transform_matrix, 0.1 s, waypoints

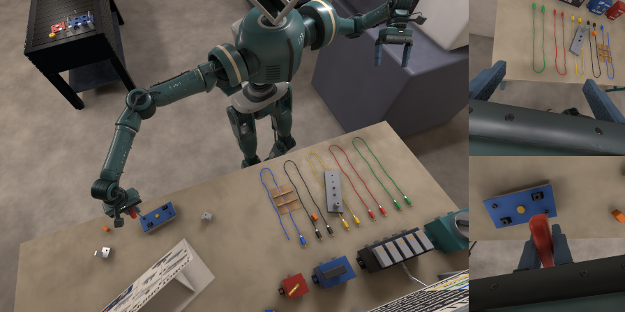R 219 -762 132, 1 0 -100, -5 -100 0, 16. L 343 339 321, 58 -45 -68, -42 -88 23, 110. Base. Camera 700 -551 1025, -45 22 -87, 55 83 -7
right matrix: 0.999 -0.049 0.010 0.219 -0.049 -0.999 0.002 -0.762 0.010 -0.003 -1.000 0.132; gripper: 0.016
left matrix: 0.698 -0.420 0.580 0.343 -0.153 -0.879 -0.452 0.339 0.700 0.227 -0.677 0.321; gripper: 0.110
base: 0.000 0.000 0.000

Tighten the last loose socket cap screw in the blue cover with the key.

right matrix: 0.970 0.244 0.017 0.219 0.244 -0.970 0.000 -0.762 0.016 0.004 -1.000 0.133; gripper: 0.000
left matrix: 0.698 -0.420 0.581 0.343 -0.153 -0.879 -0.453 0.339 0.700 0.227 -0.677 0.321
